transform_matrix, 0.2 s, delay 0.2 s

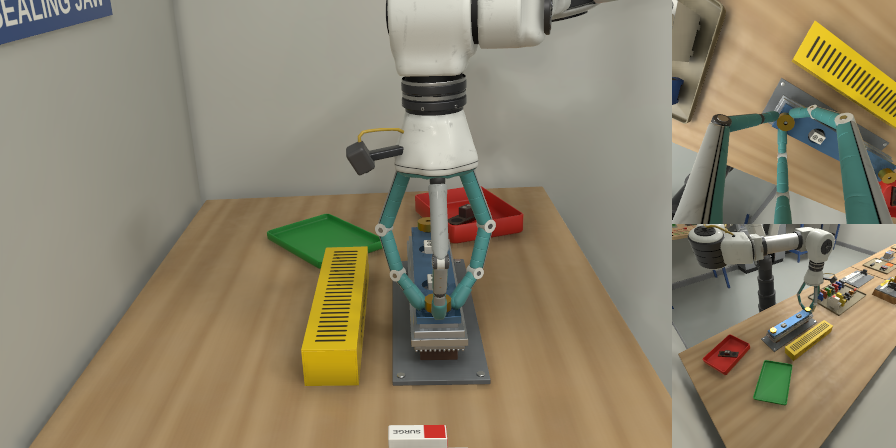R 505 -87 78, 0 0 -100, 5 -100 0, 22, tips 0 -15 198, 17 6 198, -17 7 199. Base. Camera 508 583 429, 13 -92 -36, -99 -12 -7
matrix: 0.999 0.046 -0.001 0.505 0.046 -0.999 0.002 -0.087 -0.001 -0.002 -1.000 0.078; gripper: 0.022; thumb: 0.000 -0.015 0.198; index: 0.017 0.006 0.198; middle: -0.017 0.007 0.199
base: 0.000 0.000 0.000

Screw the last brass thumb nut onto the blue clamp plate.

matrix: 1.000 0.020 0.001 0.505 0.020 -1.000 -0.001 -0.089 0.001 0.001 -1.000 0.081; gripper: 0.008; thumb: 0.000 -0.013 0.198; index: 0.013 0.008 0.197; middle: -0.013 0.005 0.198
